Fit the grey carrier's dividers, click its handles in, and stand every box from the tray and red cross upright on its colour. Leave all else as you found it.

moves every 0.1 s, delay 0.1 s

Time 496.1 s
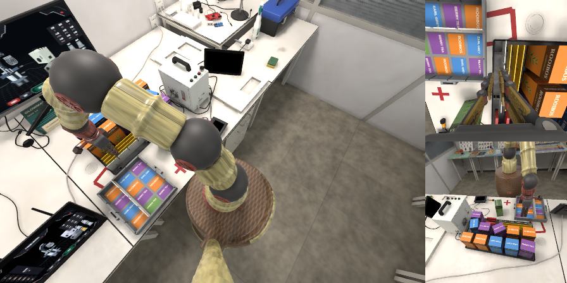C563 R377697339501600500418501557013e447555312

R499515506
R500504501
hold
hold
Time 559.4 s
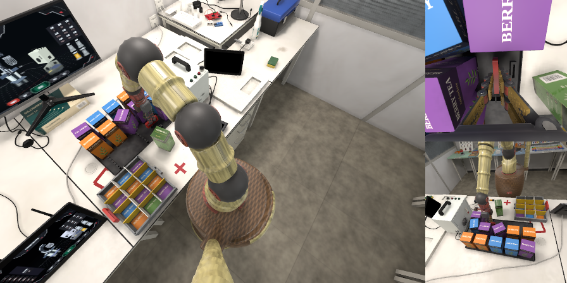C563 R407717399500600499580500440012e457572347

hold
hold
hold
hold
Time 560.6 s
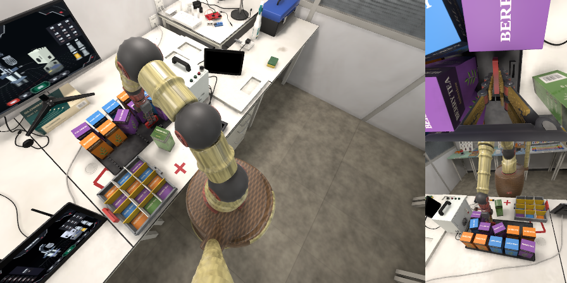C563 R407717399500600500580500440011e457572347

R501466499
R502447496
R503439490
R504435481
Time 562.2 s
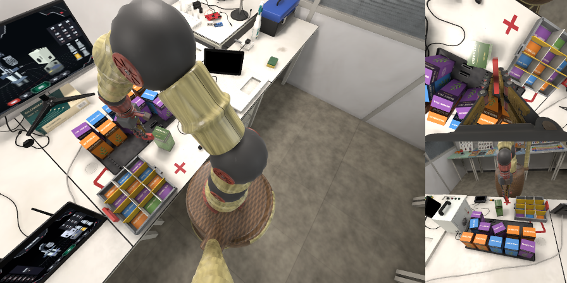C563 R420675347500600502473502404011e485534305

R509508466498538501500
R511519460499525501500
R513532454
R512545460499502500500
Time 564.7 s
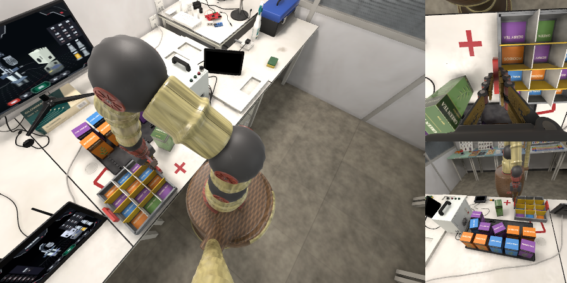C563 R427706323500600500440500420011e472544304

R501504500
R501502500
R500501498
hold
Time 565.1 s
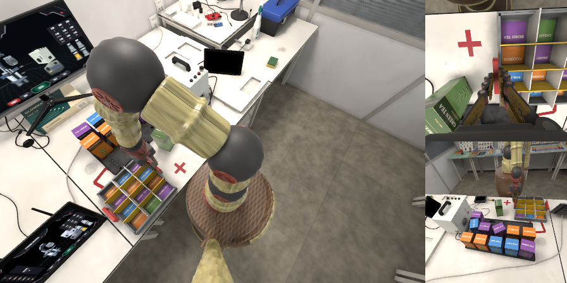C563 R426708323500600501440500420011e470545305

R500502498
R501500501
R503500502
R503500503
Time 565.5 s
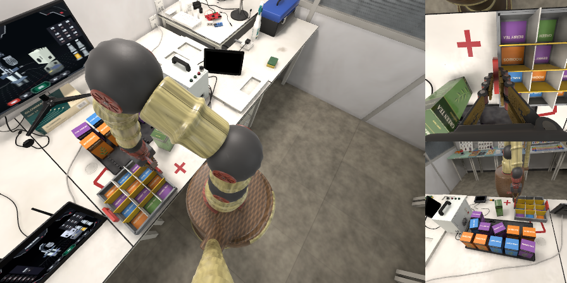C563 R426708323500600500440500420011e470546305

R502500502
R501501501
R501503501
R501505500
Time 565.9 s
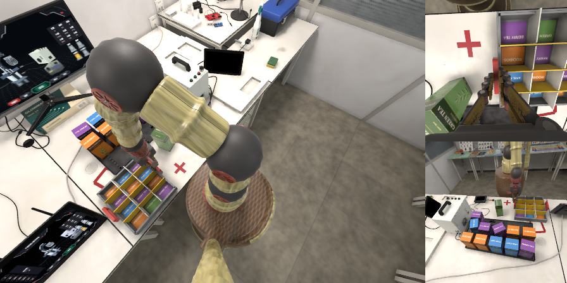C563 R426709323500600500440500420011e469546306

R501505501
R501504501
R501505501
R501505501
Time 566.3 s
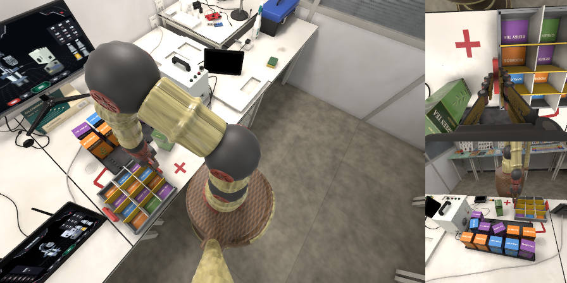C563 R427712323500600500440500420011e467548306

R501505501
R501505501
R501507501
R501508501
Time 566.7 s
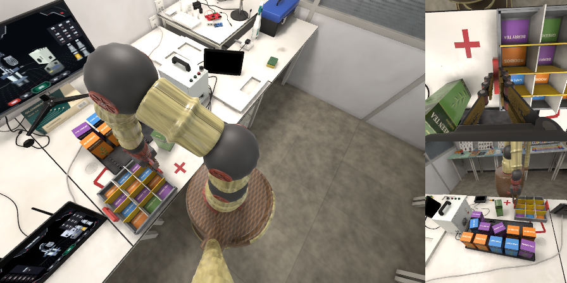C563 R426713323500600500440500420011e466549307

R500499501
hold
hold
hold
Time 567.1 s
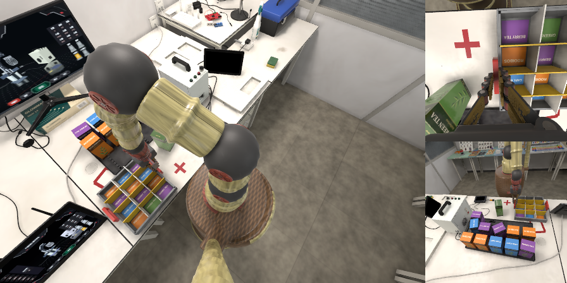C563 R427713323500600500440500420011e467548306

hold
hold
R501498500
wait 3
R501498500500500500511
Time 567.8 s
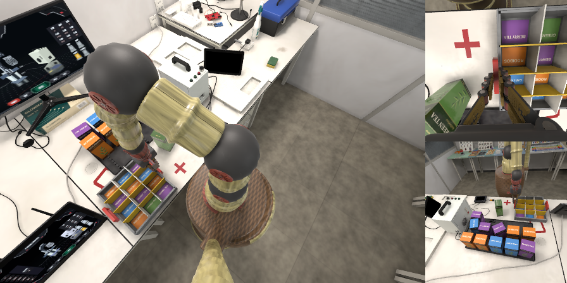C563 R427713323500600500440500420011e467548306

hold
hold
hold
hold
hold
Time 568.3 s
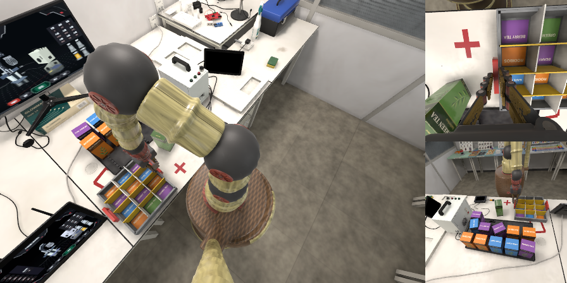C563 R427712323500600500440500420019e467548306

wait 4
R502499500
hold
hold
R501496500500500501540
R500484502500500501540
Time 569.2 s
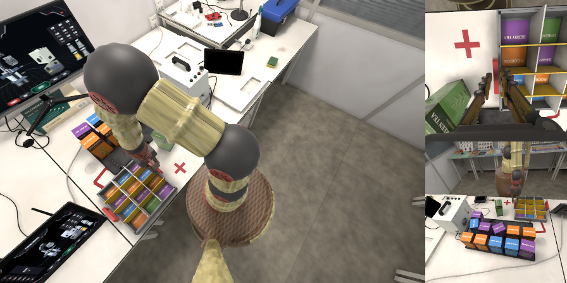C563 R427712323500600500440500420022e467548306

R495470506500500500540
R481464516500498500540
R466466526500493500540
R459473531500480499540
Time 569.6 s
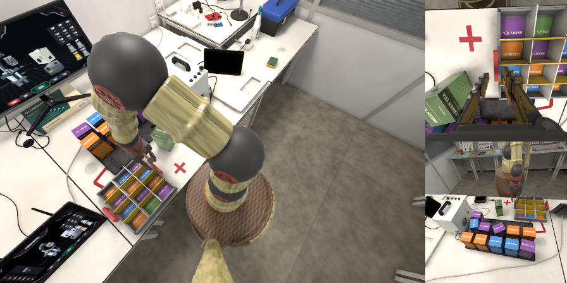C563 R419700329499600501443500418043e471543306

R459478531500467499500
R459480532500460500500
R456479535501459501500
R452479538501461501500
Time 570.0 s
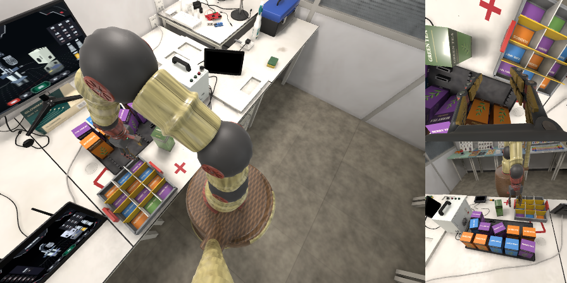C563 R402692341500600500491500400075e466545310

R450479539501463500500
R449479539501464500500
R451479538501463501500
R455482534500461501500
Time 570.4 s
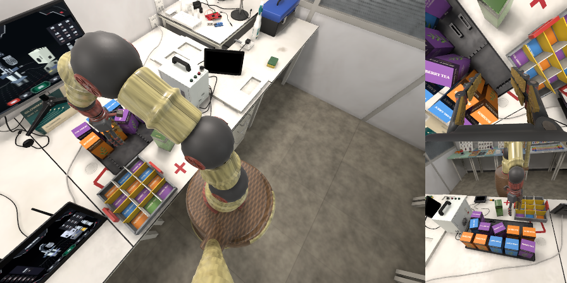C563 R383685355501600500536499407074e458550316

R459484531501460501500
R460487531501468501500
R460491531501478501500
R470505524
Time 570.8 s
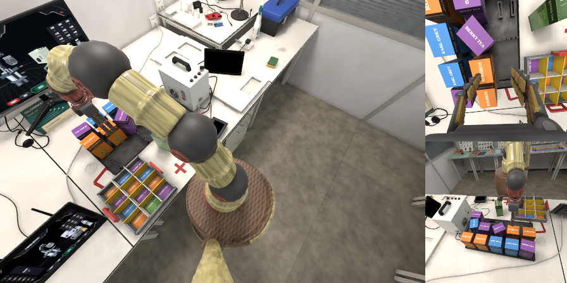C563 R365679368501600499576499435074e448558323

R482516515501497501500
R494514506
hold
R502498499
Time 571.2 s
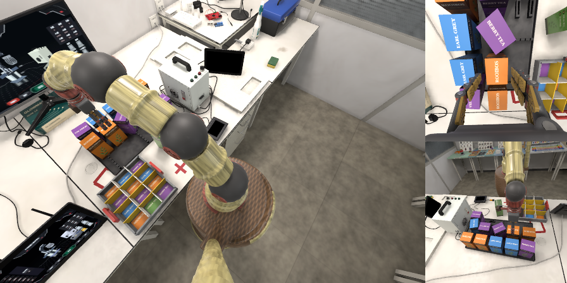C563 R358684373500600500580500440074e442567327

R502499500500500501500
hold
hold
R501509499
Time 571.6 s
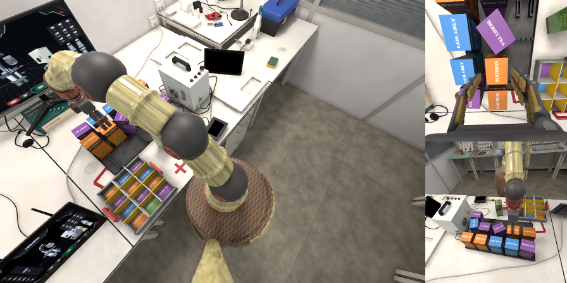C563 R358684373500600500580500440074e441567327

R502519498
R502528498
R501527500
R501525500
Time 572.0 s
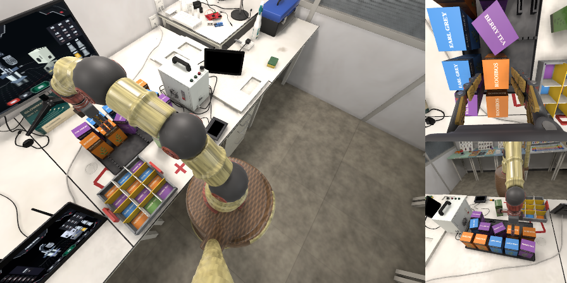C563 R358694373500600500580500440074e438572329

R502520500
R502511500
hold
hold
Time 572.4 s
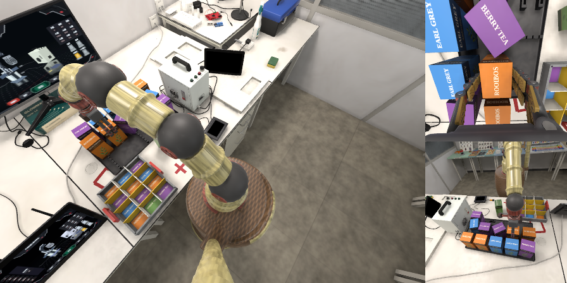C563 R358700373500600500580500440074e437575329

hold
R501499500500500500487
R501499500
hold
